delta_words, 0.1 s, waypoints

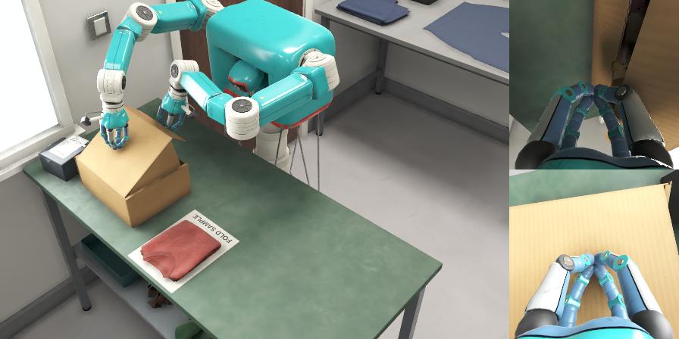R -457 1069 1401, -11 99 -10, 14 11 98, 2, tips 0 -9 123, 10 0 124, 0 7 122, -8 0 123. L -316 1096 1524, -36 93 -7, 1 -7 -100, 4, tips 0 9 123, 9 0 124, 0 -9 123, -8 0 123. Base. Camera 1257, -2 64 76, 100 3 0

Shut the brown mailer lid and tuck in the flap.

R right 1 down 3 away 1 tipaway 0 open 5t500500500i500500500m500506503r499500501 L left 4 near 6 tipaway 0 open 1t500501501i499500500m500500501r499500500 B500500500
